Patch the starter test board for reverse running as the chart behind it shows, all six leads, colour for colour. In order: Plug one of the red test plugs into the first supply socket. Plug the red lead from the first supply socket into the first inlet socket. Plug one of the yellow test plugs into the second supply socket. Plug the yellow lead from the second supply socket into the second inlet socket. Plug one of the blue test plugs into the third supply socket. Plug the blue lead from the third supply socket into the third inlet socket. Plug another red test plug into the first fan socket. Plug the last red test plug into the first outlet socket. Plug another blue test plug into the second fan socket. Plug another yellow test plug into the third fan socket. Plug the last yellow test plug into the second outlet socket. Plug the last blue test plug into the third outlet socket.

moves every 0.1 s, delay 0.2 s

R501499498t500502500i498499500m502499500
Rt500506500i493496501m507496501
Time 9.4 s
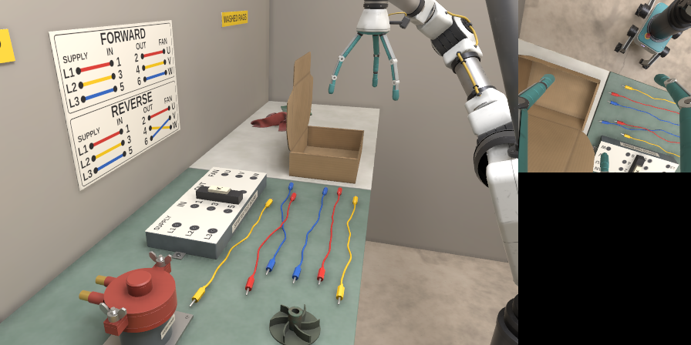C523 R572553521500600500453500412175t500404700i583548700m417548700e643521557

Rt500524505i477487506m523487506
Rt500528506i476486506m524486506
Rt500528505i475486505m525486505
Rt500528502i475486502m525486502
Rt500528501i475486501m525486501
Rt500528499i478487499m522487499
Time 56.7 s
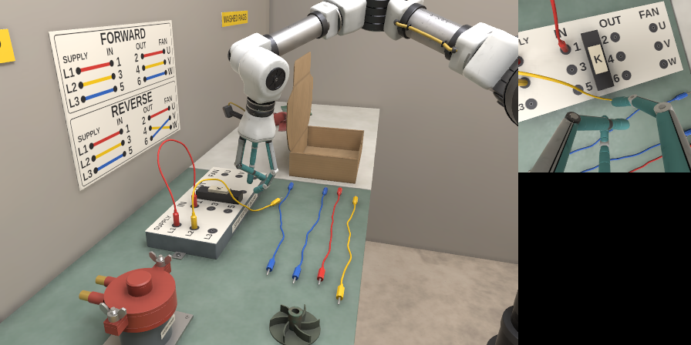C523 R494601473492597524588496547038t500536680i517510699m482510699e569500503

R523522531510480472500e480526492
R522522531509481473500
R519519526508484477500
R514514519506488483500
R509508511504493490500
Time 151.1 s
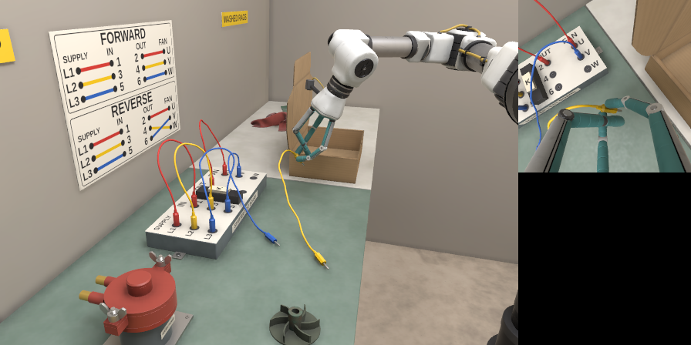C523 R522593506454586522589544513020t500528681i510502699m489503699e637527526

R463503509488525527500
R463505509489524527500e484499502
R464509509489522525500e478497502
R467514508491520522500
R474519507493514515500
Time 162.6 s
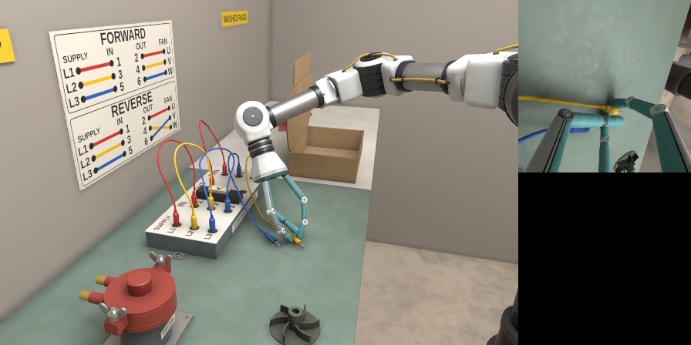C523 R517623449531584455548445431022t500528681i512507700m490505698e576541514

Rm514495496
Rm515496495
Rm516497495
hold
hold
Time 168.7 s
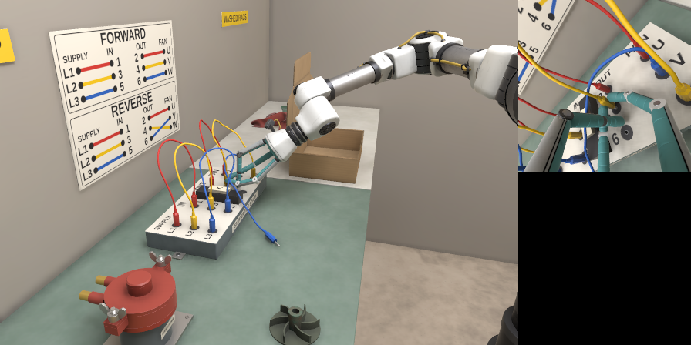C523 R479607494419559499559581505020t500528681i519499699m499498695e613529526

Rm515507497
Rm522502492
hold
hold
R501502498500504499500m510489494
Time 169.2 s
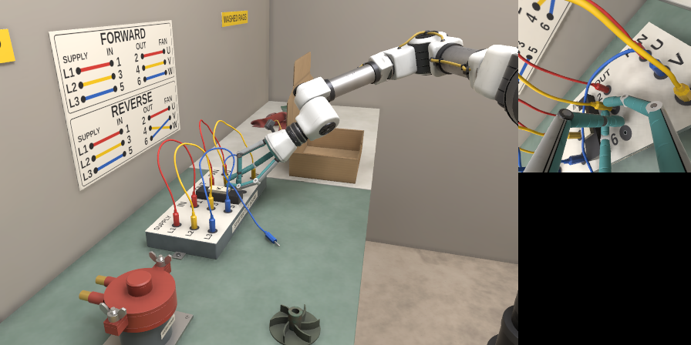C523 R479608494419559499559581505019t500528681i511498697m493506699e613529526

R501502497500508499500m513485492
R500501495500512500500m512483492
R499499494500513500500m514487492
R499498494501514500500m516491492
R499498495501513500500m520498492
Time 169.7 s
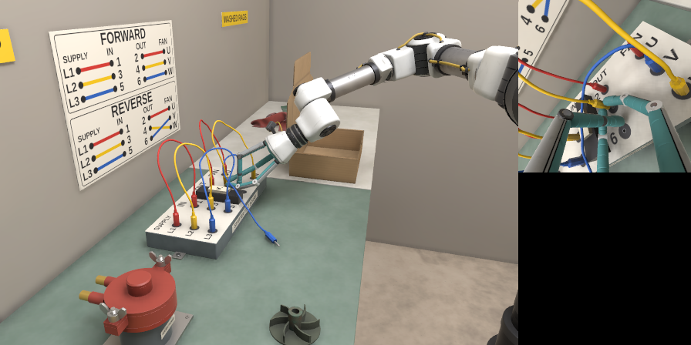C523 R479609494420560504560580501018t500528681i512497697m494498697e612530526

hold
R500499497500505501500m493510505
hold
Rm488508507
hold
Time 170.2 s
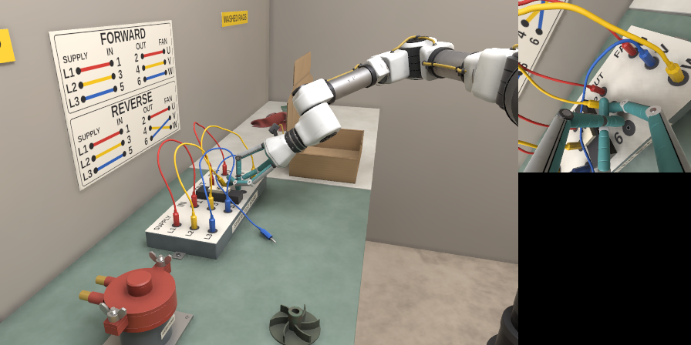C523 R479608494421559517559580492017t500528681i501504696m510493690e607532525

hold
hold
hold
hold
hold
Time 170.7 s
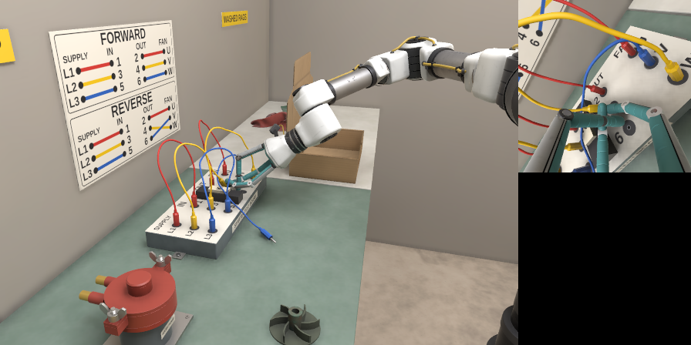C523 R479608494421559517559581492013t500528681i502505696m502495694e607532525

hold
R503492499502497497500
R505486499505492493500
R504480498508486488500
R500480497510480485500e499476499
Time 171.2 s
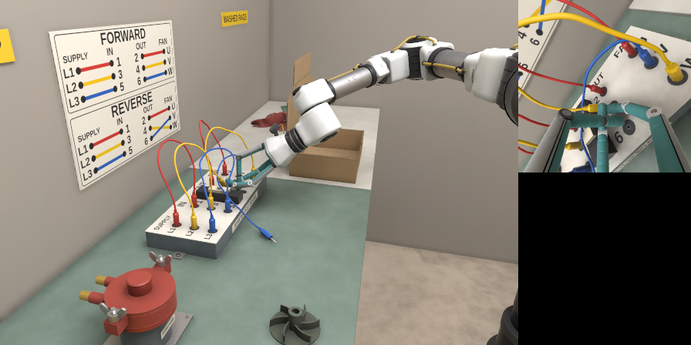C523 R479608494422560516560580493013t500528681i502506696m502495694e607532525

R496481496512477482500
R493481496512475481500
R492482495513474481500
R493483495512475482500
R494486494510479485500
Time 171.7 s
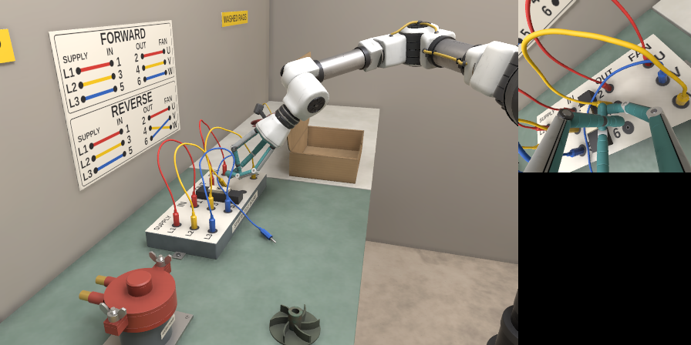C523 R479602492435575506574563523013t500528681i502506696m502495694e605523525

R496489495507484488500
R498493496504490493500
hold
R500498498501498499500
hold
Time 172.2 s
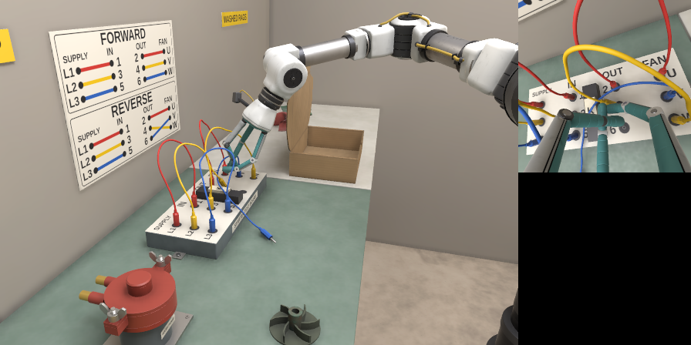C523 R478598491449586500575545548013t500528681i502505696m502495694e597518522

hold
R501499499
hold
hold
R501499500
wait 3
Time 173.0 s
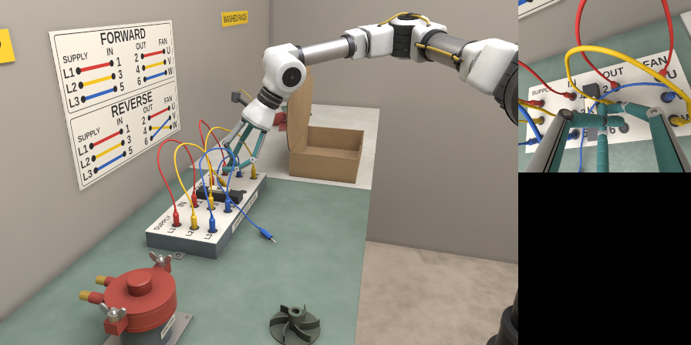C523 R478598491449586500575544549013t500528681i502505696m502495694e597518522

hold
Ri514504503m489510505
hold
Ri513504502m489510503
Rm490507502
Rm491506501
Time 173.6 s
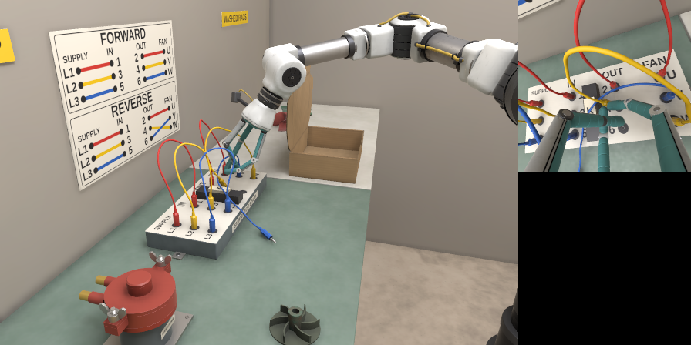C523 R478598491449586500575544549022t500528681i514509699m493504698e597518522

hold
hold
Rm499500500
hold
hold
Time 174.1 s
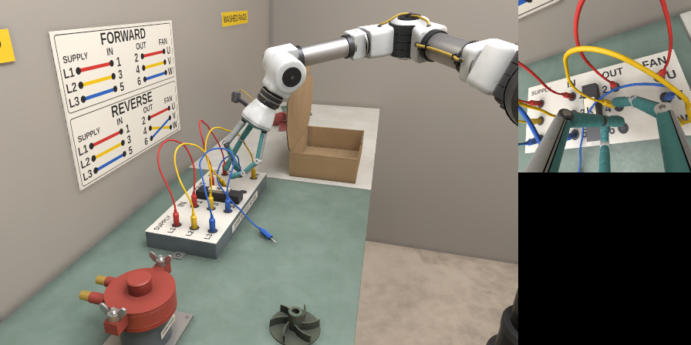C523 R478598491449586500575544549032t500528681i517510699m483510699e597518522

hold
hold
R501498498
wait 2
R498504498500499502500
R496509498499499503500
R494513499499499504500
R493514499499499503500
R493512499
R494510498
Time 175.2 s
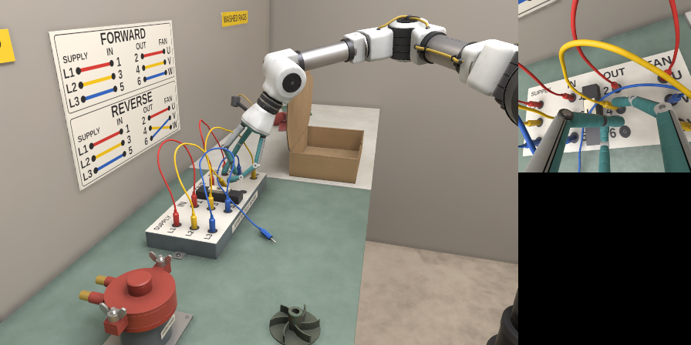C523 R476601491446584499573547549032t500528681i517510699m483510699e597519522

R496506498
hold
hold
hold
Ri493496501m508496501
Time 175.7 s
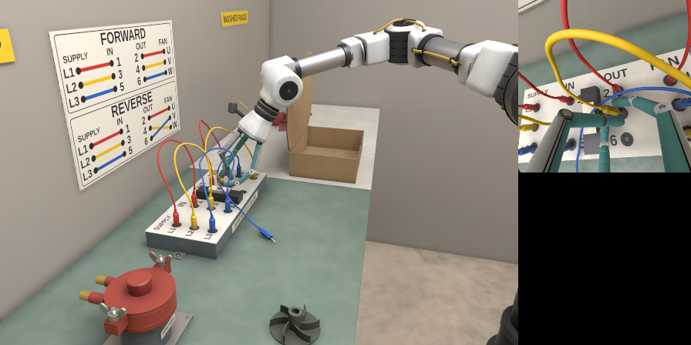C523 R474605491446584498572548550032t500528681i517510699m483510699e595521522

Ri489494498m511494498
Ri489493498m512493497
Ri487492496m513492495
Ri486493495m515493494
Ri486496495m515496495
Ri487499496m514499495
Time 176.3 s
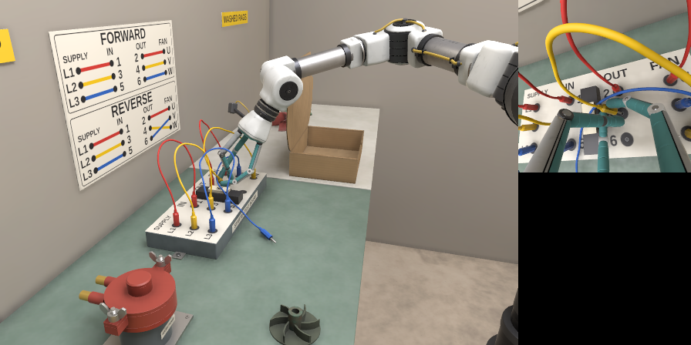C523 R474605491446584498572548550020t500528681i510502699m489502699e595521522

hold
hold
R502495500498504503500
R504492501495508507500
R507491503492515513500e524503507
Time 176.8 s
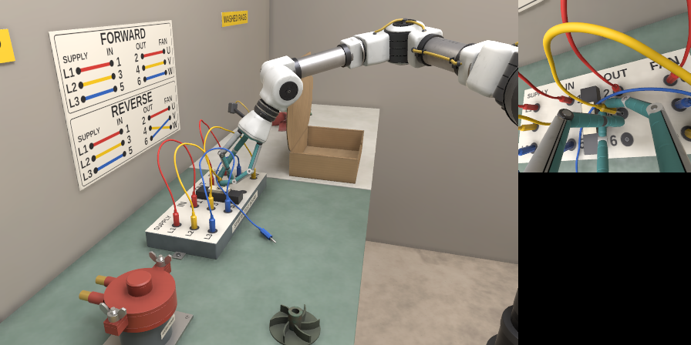C523 R474605491446584498572548549019t500528681i510502699m490502698e595521522

R509493503489520517500
R511497503487523519500
R511499503486524520500
R511501502485525520500
R510501501486524520500
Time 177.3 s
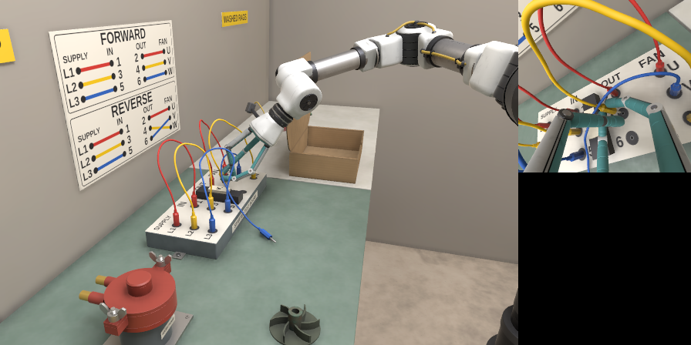C523 R476602493430571503570567525019t500528681i510502699m490502698e603523524

R508501501488520518500
R506500501491516514500
R504499500494510509500
R502498499
hold
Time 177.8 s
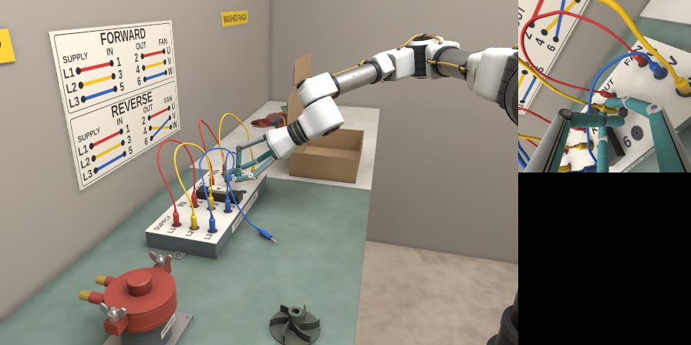C523 R478602495417554515554584494019t500528681i510502699m490502698e611531526

hold
hold
R501501499500500502500
R502502500500500503500
R502505500500500503500
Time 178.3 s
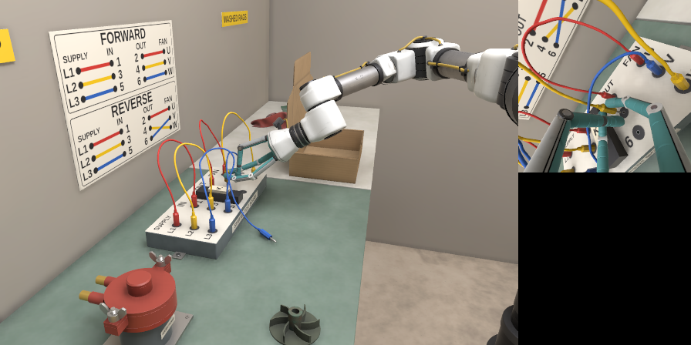C523 R479602495416552516551585491019t500528681i510502699m490502698e612532526

R501505500
R501506499
R501505499
hold
hold
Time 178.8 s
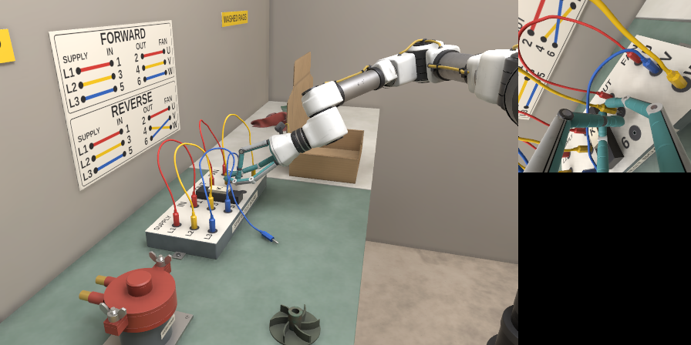C523 R479604495415550516549587491019t500528681i510502699m490502698e612534526

hold
hold
R501501499
R501504499500499500500
R501506500500494500500
R502507502500488500500
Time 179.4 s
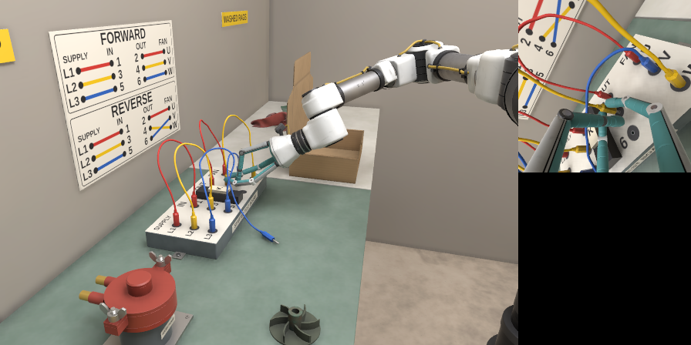C523 R479605495415550516549587491019t500528681i510501699m490502698e612534526

R502508504500483500500e516492502
R503508504500482500500
R501505503500486500500
hold
hold
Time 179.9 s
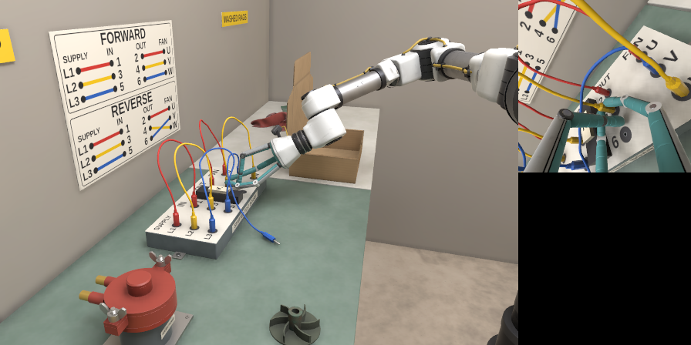C523 R479608495413550501550587500019t500528681i510499698m490499697e616533526

hold
hold
hold
Ri501502500m499502500
Ri508505499m492505499
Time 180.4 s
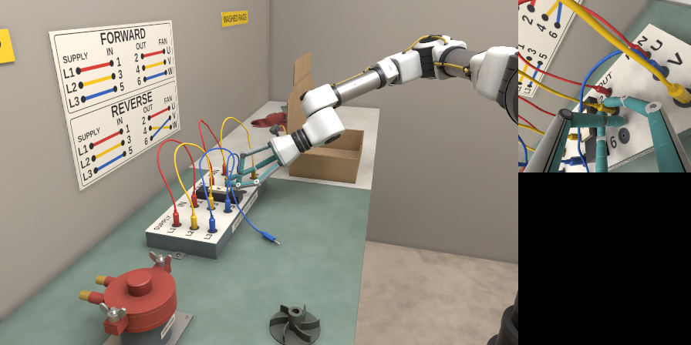C523 R479608495413549497549587502019t500528681i510499698m490499697e617531526

Ri507504498m493504498
Ri507504498m493504498
Ri505506501m495506501
Ri501506503m498506503
Ri499505503m501504503
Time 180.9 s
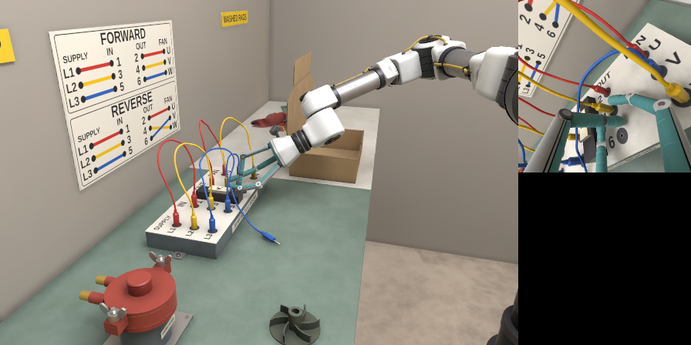C523 R479608496413550497550587502030t500528681i518503696m482504695e617532526

Rm502502502
Rm502501501
hold
hold
R497486498500500497500
R493473498500500493500i499501500
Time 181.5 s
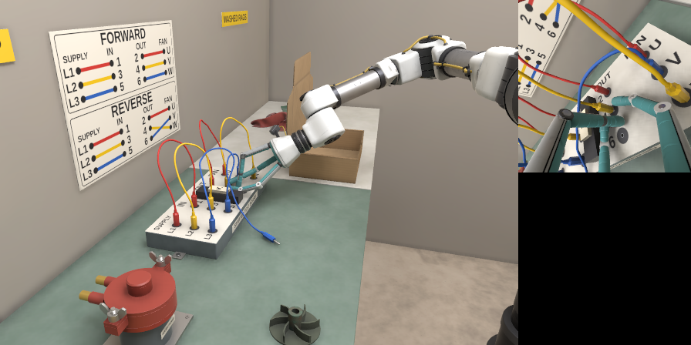C523 R479608496413550497550587502033t500528681i518509699m482510699e617531526

R484466498501500490500
R478471497501500490500e473473495
R481483497501499492500e478484496
R488496497
R496502498
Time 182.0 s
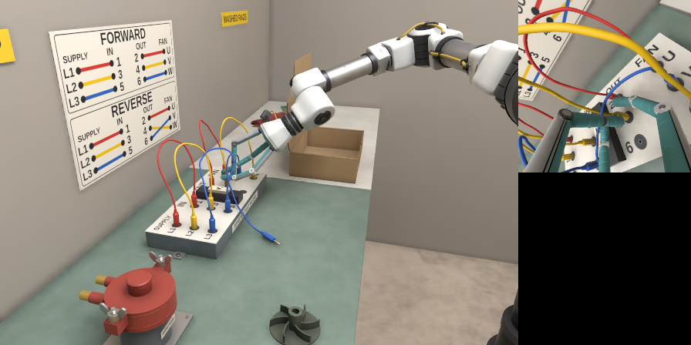C523 R473599495419559497559581502032t500528681i517510699m482510699e610522525

R500506498500500500500
R501507498
R501507498
R502508498
R503511499t500502500
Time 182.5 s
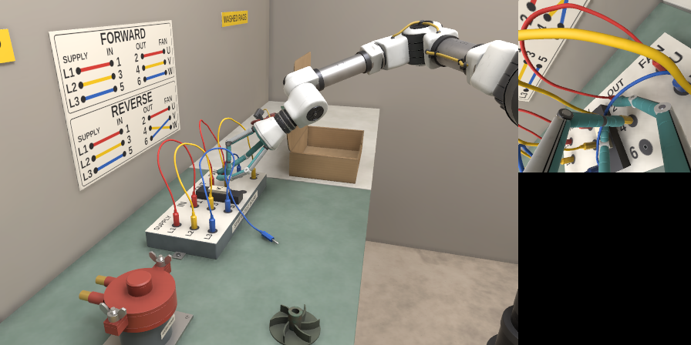C523 R472601495420560497560580503032t500527681i517510699m482510699e608522525

R504513499t500504500
R504514499t500507499
R503514499t500509497
Rt500511495
Rt500513492
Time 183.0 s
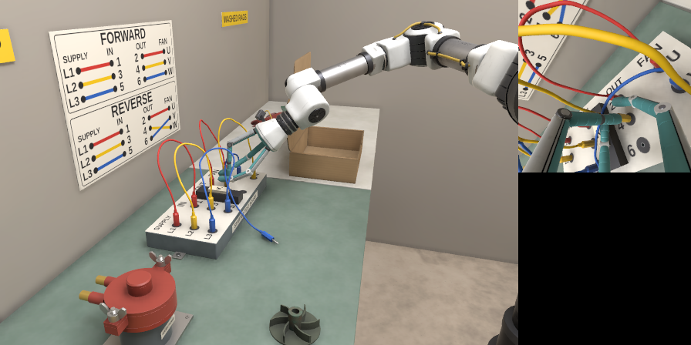C523 R473601495420560497560580503030t500524684i517510699m482510699e608523525

Rt500512492
hold
hold
hold
R505500500t500512492
R510490500
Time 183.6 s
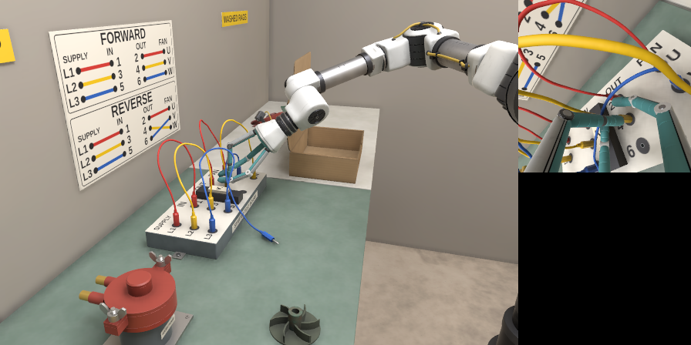C523 R473602495420560497560580503032t500527682i517510699m482510699e608523525

R525481500500501499500
R538471498499502498500e544499505
R542474488496505490500e532494503
R536481478493509481500e507487499
R523490470491512473500e476478495
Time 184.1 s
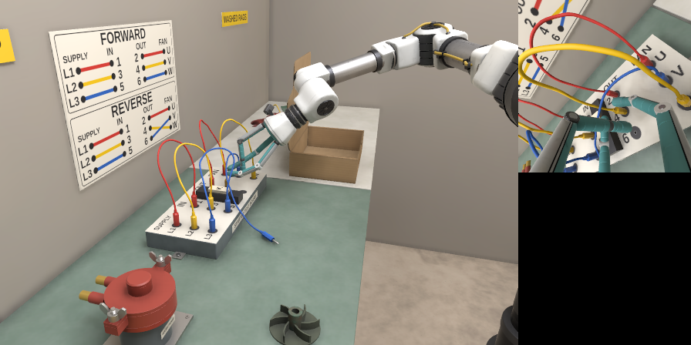C523 R481597496421562498562579501040t500539674i517510699m482510699e616523526

R514495466490514469500e456472491
R509498465490515468500
R507501465489515467500
R506503465489515467500
R506507465489515467500
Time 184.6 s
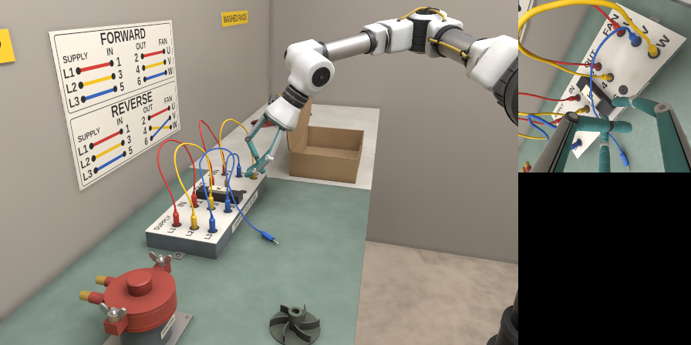C523 R491595484449586499584549479040t500539674i517510699m482510699e608514524

R507511464489515468500
R507515463489515468500e442502474
R507519463489515468500e444509473
R507523462489515468500e445515471
R508527463489515469500
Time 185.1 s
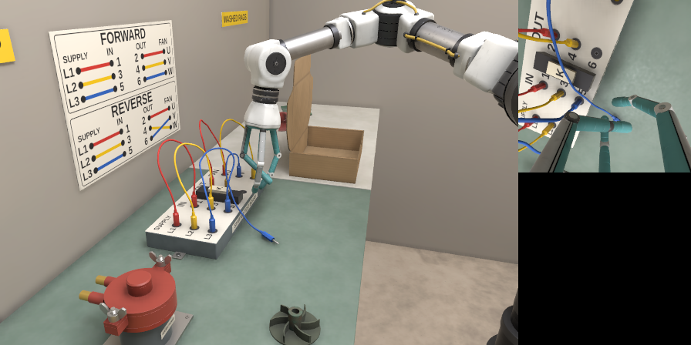C523 R496601469492599490589503455040t500539674i517510699m482510699e583509515

R508527464490514470500
R507523470491512475500
R505517476493509481500
R504510485496505489500
hold
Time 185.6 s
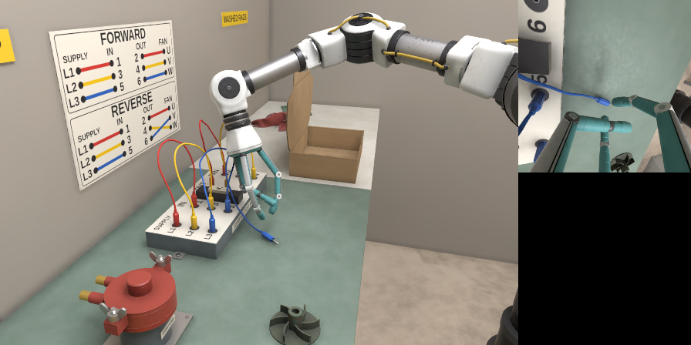C523 R501611454529592473571460442040t500539674i517510699m482510699e563517504

hold
hold
hold
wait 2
R500510499499502499500
R499521498498503498500
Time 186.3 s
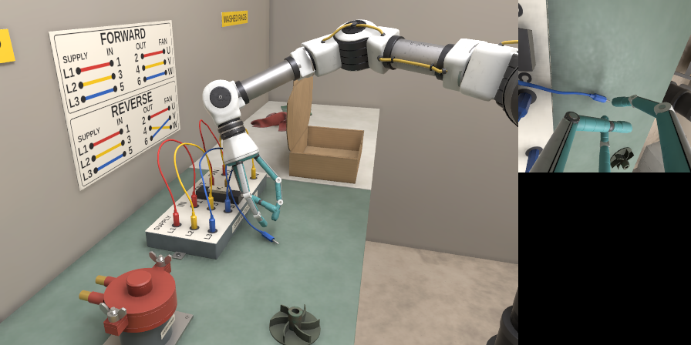C523 R502612452534589470567454441040t500539674i517510699m482510699e559521501

R499529498
R499527498499502499500
R500518499
R501509500
R504503505
